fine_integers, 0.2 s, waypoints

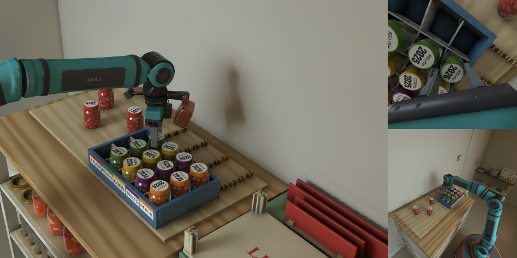R 761 132 106, 0 0 -100, 46 89 0, 53. Camera 371 -1114 946, 32 79 -53, 93 -36 3
76082,13181,10637,-7430,-30514,-25,5324

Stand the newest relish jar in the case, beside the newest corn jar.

76043,13190,10342,-7427,-30505,-13,6837
